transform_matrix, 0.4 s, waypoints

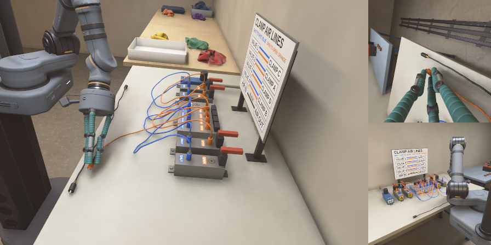R 371 -268 864, 4 -68 -73, -88 32 -35, 18. Base. Camera 603 -795 1362, 3 84 -54, 100 2 10
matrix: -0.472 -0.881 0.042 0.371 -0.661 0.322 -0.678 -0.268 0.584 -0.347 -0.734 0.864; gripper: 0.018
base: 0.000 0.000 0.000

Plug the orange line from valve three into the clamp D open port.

matrix: -0.692 -0.719 0.070 0.408 -0.674 0.608 -0.419 -0.257 0.259 -0.337 -0.905 0.984; gripper: 0.000
